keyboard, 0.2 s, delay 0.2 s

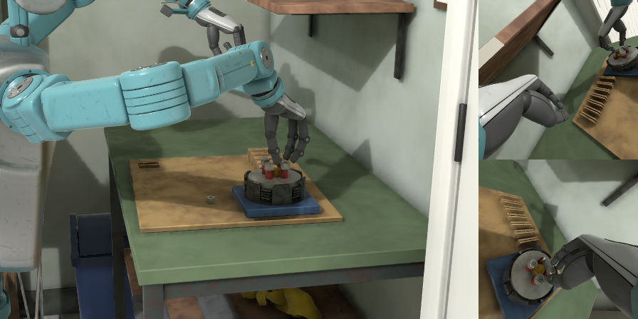R 92 444 1484, -1 100 0, 78 1 62, 19, tips 14 29 124, 24 61 125, 6 64 126. L -16 326 1814, 17 98 -5, -95 18 27, 1, tips 16 -35 124, 16 -59 125, 7 -43 74. Base. Camera 561, 0 29 96, 100 -1 0

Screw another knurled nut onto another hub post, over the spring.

R> d1 q20 x2 thumb 1 1 0 middle 1 0 0
